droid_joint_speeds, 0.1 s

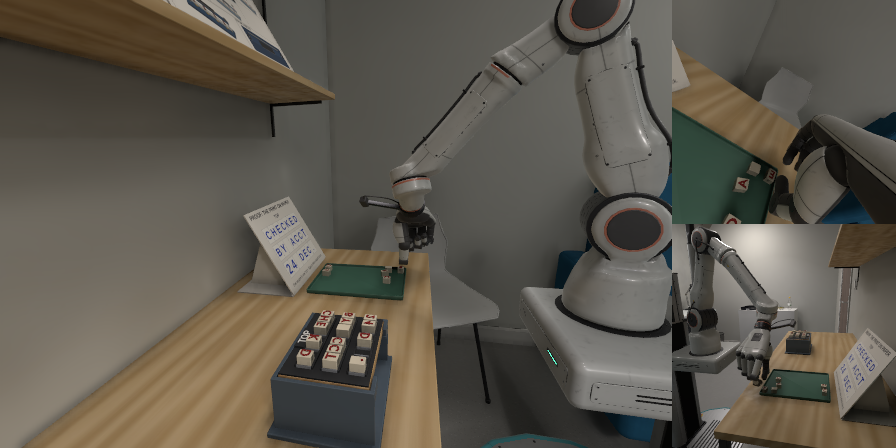R joints 16 8 130 -73 56 106, 451 -255 41, 1 -6 -100, -7 -100 6, 9, tips 24 45 155, 25 89 157, 9 62 105, -14 57 93, -30 55 85. Torso joints 440. Base. Camera 418 679 379, 24 -94 -24, -97 -24 -3

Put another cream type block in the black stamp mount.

[-0.02, 0.13, -0.05, -0.04, -0.04, 0.12, 0.93, 0.000, 0.000, 0.000, 0.000, 0.000, 0.000, 0.000, 0.000, 0.000, 0.000, 0.000, 0.000, 0.000, 0.000, 0.000, 0.000, 0.000, 0.000, 0.00]
